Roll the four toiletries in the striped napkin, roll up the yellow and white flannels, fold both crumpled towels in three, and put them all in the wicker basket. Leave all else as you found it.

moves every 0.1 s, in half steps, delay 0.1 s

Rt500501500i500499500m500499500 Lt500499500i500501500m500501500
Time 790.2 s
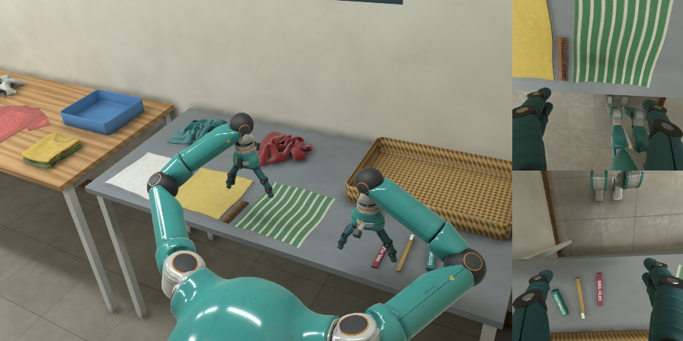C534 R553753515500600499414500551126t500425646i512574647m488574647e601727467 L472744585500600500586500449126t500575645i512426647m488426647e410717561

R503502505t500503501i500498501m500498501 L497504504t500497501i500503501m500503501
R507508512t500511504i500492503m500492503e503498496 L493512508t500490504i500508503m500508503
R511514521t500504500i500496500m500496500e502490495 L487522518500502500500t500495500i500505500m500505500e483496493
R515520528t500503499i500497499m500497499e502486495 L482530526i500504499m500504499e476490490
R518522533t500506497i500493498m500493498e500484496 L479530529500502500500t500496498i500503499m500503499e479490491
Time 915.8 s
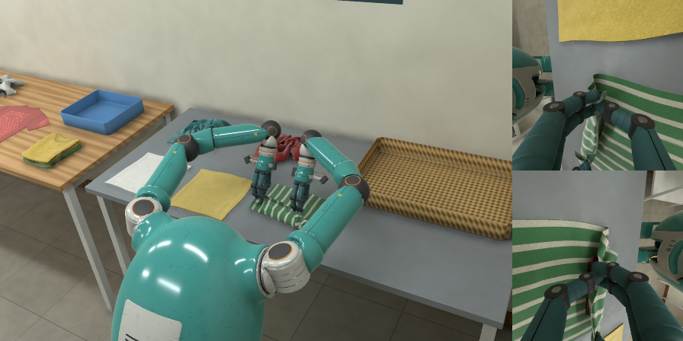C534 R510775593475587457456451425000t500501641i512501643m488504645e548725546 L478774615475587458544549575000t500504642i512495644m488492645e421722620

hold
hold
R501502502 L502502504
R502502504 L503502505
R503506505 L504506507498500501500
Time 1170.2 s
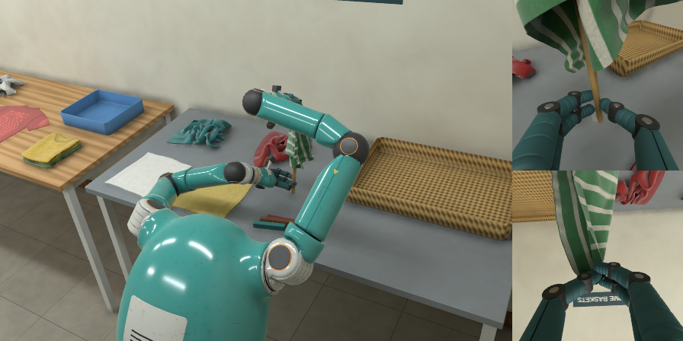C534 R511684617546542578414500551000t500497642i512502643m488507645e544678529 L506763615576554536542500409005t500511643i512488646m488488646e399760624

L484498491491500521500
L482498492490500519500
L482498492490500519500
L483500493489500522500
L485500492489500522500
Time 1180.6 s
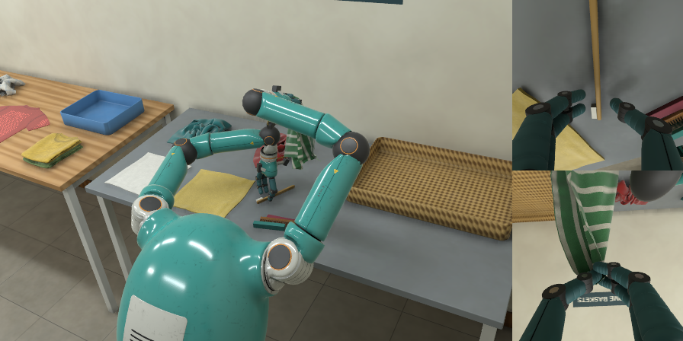C534 R511685617546542578414500551000t500498642i512502643m488507645e544678529 L483778625487599494542500409036t500527645i512474646m488474647e416727626

L489436483503502494500t500503500i500497500m500497500e477444499
L485438476507502483500
L485444472511504474500
L485448467512504468500
L485448465512504468500t500501500i500499500m500499500
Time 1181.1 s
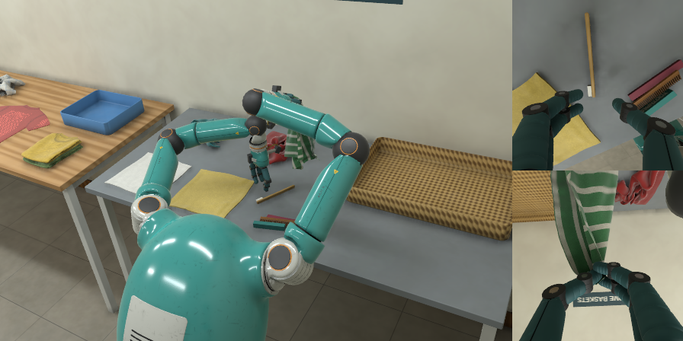C534 R511685617546542578414500551000t500498642i512502643m488507645e544678529 L480762618506600502539500408042t500530645i512471647m488471647e404717626

L485448465511506469500
L486448466511506469500t500501500i500499500m500499500
L489450467513504470500i500499500
L492448468513504470500
L498448471511506469500
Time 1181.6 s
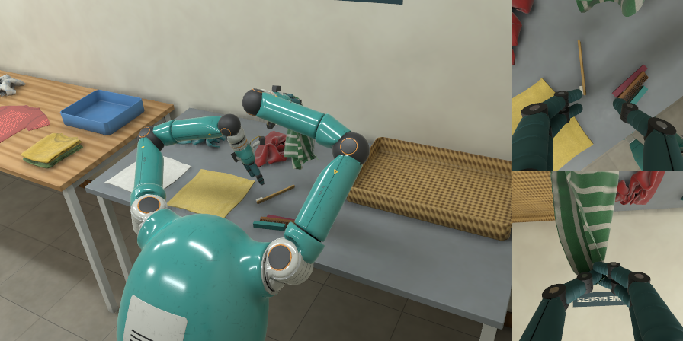C534 R511685617546542578414500551000t500498642i512502643m488507645e544678529 L478748609534593513535500406044t500531645i512470647m488470647e389713624

L505448477510506467500e458486489
L512448480510506467500
L518448483510506467500
L522448486510506467500
L524448485510506467500
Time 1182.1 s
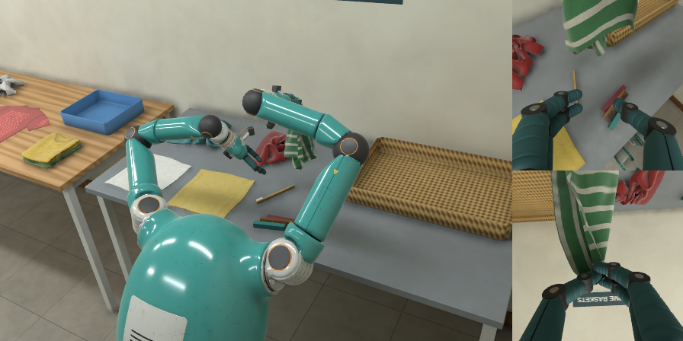C534 R511685617546542578414500551000t500498642i512502643m488507645e544678529 L482733604561577519530500405044t500531645i512470647m488470647e381710622

L524448485511506469500
L522450486509506470500
L519460490507504476500
L514472492506502481500
L507486496
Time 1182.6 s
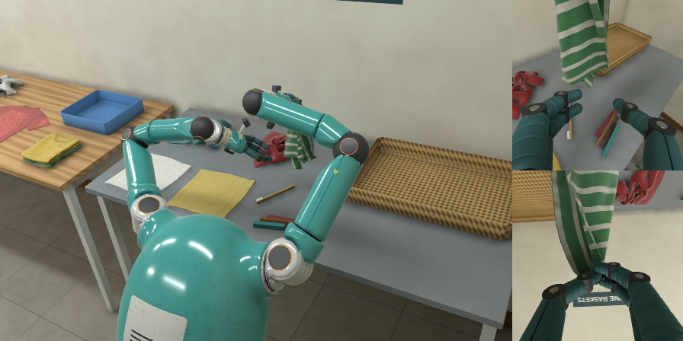C534 R511685617546542578414500551000t500498642i512502643m488507645e544678529 L488721601578558521526500403044t500531645i512470647m488470647e379710622

hold
L500500500
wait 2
L509500500
L519498501m500501499
L531496503t500496499i500503499m500504499
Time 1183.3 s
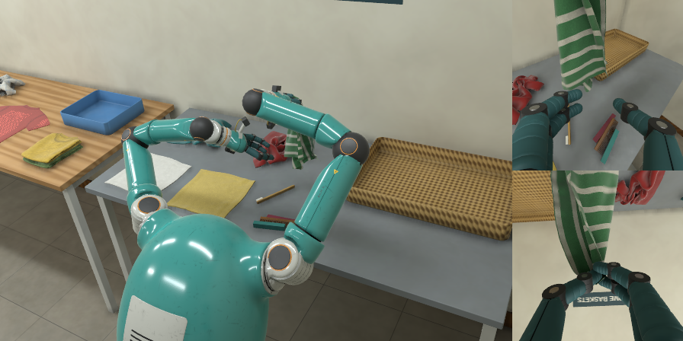C534 R511685617546542578414500551000t500498642i512502643m488507645e544678529 L489721601579557521526500403044t500531645i512470647m488470647e381711622

L540494503t500497500i500503500m500503500e541494508
L543494504t500493499i500505499m500505499e541490505
L542494502t500498500i500502500m500502500
L542496502502502499500t500497500i500503500m500503500
L543496504t500491498i500507499m500508499
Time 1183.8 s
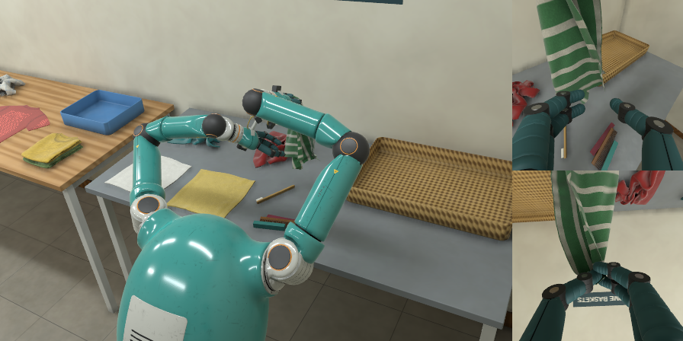C534 R511685617546542578414500551000t500498642i512502643m488507645e544678529 L500719601579558521526500403034t500526645i512474646m488475646e393709624

L543500504t500499500i500500501m500501500
L543504504t500492498i500506499m500506499
L540512506t500502502i500501501m500499501
L536518508t500498500i500503500m500502500
L527518508t500503502i500500501m500499501
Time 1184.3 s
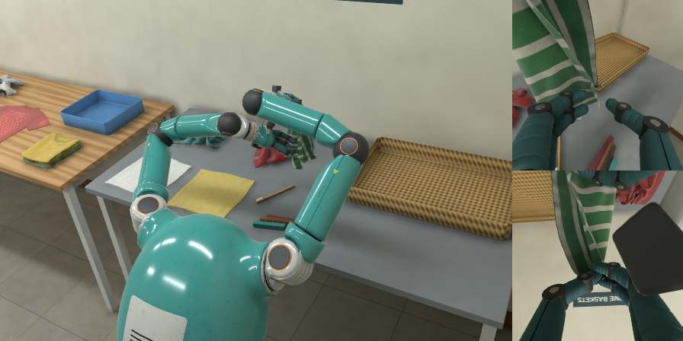C534 R511685617546542578414500551000t500498642i512502643m488507645e544678529 L511721603579557521525501403024t500520644i512479646m488480646e403711624

L519514506t500501501
L511508503
hold
hold
hold
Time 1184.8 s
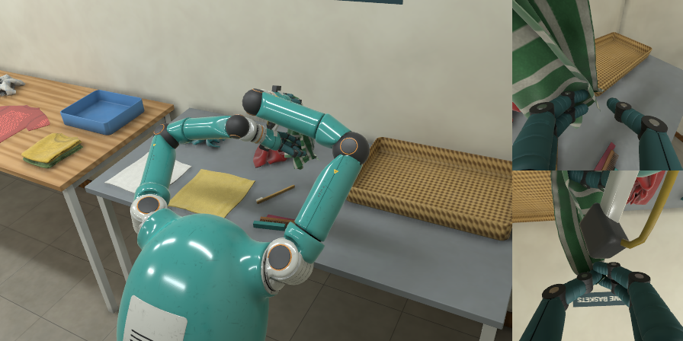C534 R511685617546542578414500551000t500498642i512502643m488507645e544678529 L515723604579557521525501403026t500522646i512479647m488479647e405712625

hold
hold
hold
hold
Lt500499500i500501500m500501500
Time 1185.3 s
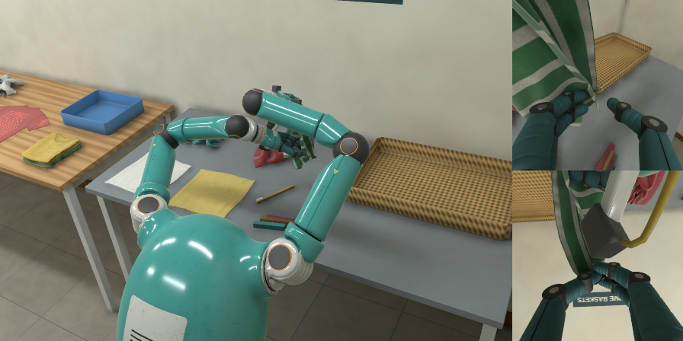C534 R511685617546542578414500551000t500498642i512502643m488507645e544678529 L515723604579557521525501403026t500522646i512479647m488479647e405712625

L501502502t500497499i500502499m500502499
L502502504t500491497i500507498m500506498
L502502504t500495500i500505500m500505500
L501500502
Lt500501501i500499501m500499501
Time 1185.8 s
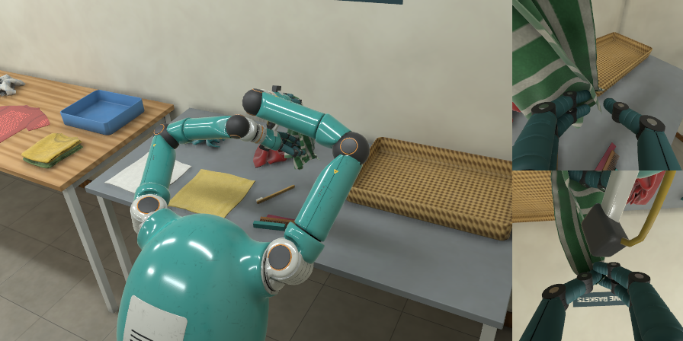C534 R511685617546542578414500551000t500498642i512502643m488507645e544678529 L515723604579557521525501403015t500516644i512484646m488484646e405712625

Lt500491497i500507498m500507498
Lt500499500i500501500m500501500
Lt500495499i500504499m500504499
Lt500502502i500501501m500501501
Lt500496499i500503499m500503499
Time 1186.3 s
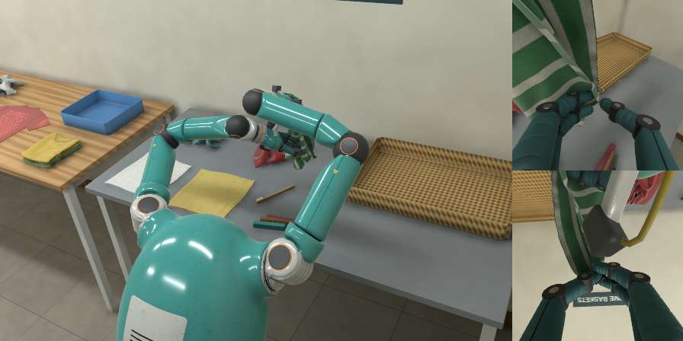C534 R511685617546542578414500551000t500498642i512502643m488507645e544678529 L515723604579557521525501403008t500512644i512487646m488487646e405712625

Lt500488495i500509497m500509497
Lt500499500i500501500m500501500
Lt500493497i500506498m500506498
Lt500488494i500511496m500511496
Lt500484491i500513494m500513494
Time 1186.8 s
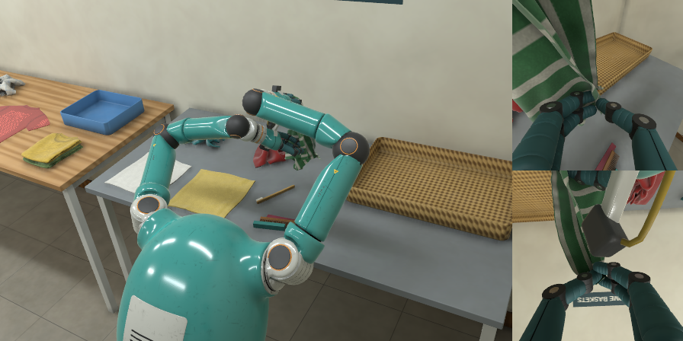C534 R511685617546542578414500551000t500498642i512502643m488507645e544678529 L515723604579557521525501403000t500505642i512493644m488493644e405712625

Lt500486492i500513495m500512495
Lt500486492i500513494m500510495
hold
Lt500485492i500514494
hold
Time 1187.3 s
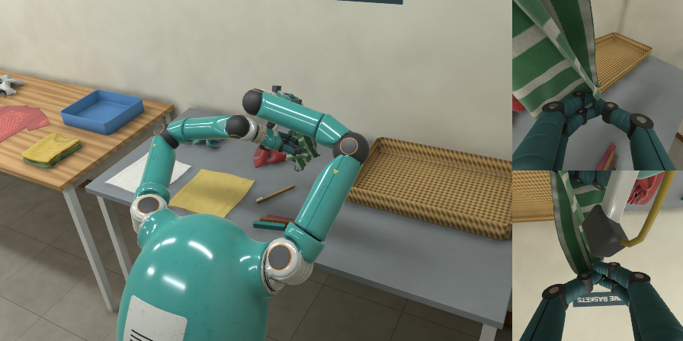C534 R511685617546542578414500551000t500498642i512502643m488507645e544678529 L515723604579557521525501403000t500502641i512495644m488498643e405712625

Lm500510495
Lt500485491i500515493
Lm500511495
hold
Lt500484491
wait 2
Lt500484490i500516492m500512494
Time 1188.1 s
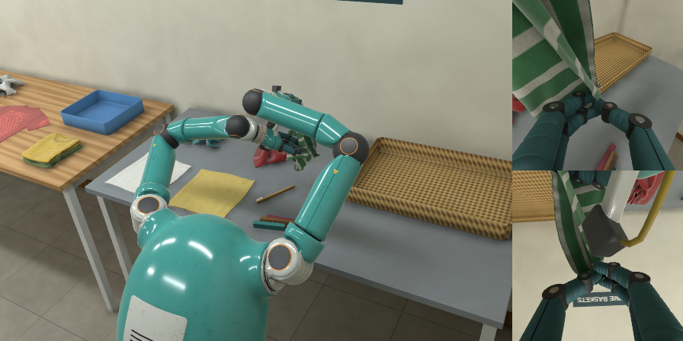C534 R511685617546542578414500551000t500498642i512502643m488507645e544678529 L515723604579557521525501403000t500501642i512494645m488498643e405712625

hold
hold
R506502494 L495502503
R514504488 L488502507
R524504480 L482502510498500501500
R529506478 L477504512
